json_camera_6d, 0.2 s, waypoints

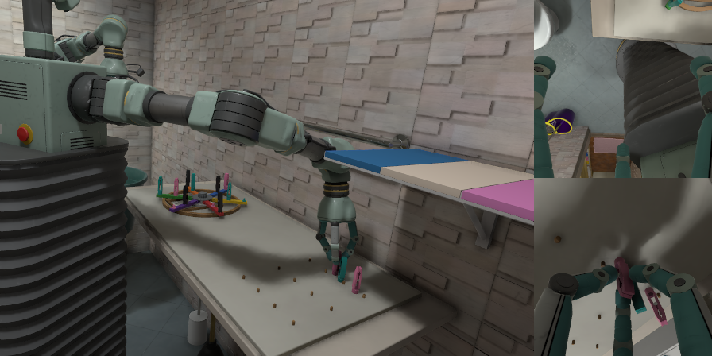R 169 189 868, 3 99 12, 70 6 -71, 17, tips 0 -15 146, 14 8 147, -15 9 146. L -518 -247 1211, -10 96 25, 93 18 -33, 142, tips 0 82 147, 71 -41 147, -71 -41 147. Base. Camera 1279, 10 -96 -25
{"right": {"position": [0.169, 0.189, 0.868], "rotation": [0.716, -0.105, 0.690, 0.697, 0.063, -0.714], "gripper": 0.017, "thumb": [0.000, -0.015, 0.146], "index": [0.014, 0.008, 0.147], "middle": [-0.015, 0.009, 0.146]}, "left": {"position": [-0.518, -0.247, 1.211], "rotation": [0.359, -0.194, 0.913, 0.928, 0.182, -0.326], "gripper": 0.142, "thumb": [0.000, 0.082, 0.147], "index": [0.071, -0.041, 0.147], "middle": [-0.071, -0.041, 0.147]}, "base": [0.000, 0.000, 0.000]}

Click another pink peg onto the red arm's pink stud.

{"right": {"position": [0.171, 0.168, 0.863], "rotation": [0.716, -0.104, 0.691, 0.698, 0.063, -0.714], "gripper": 0.008, "thumb": [0.000, -0.010, 0.146], "index": [0.010, 0.005, 0.147], "middle": [-0.011, 0.007, 0.146]}, "left": {"position": [-0.517, -0.247, 1.211], "rotation": [0.359, -0.195, 0.913, 0.928, 0.181, -0.326], "gripper": 0.142, "thumb": [0.000, 0.082, 0.147], "index": [0.071, -0.041, 0.147], "middle": [-0.071, -0.041, 0.147]}, "base": [0.000, 0.000, 0.000]}
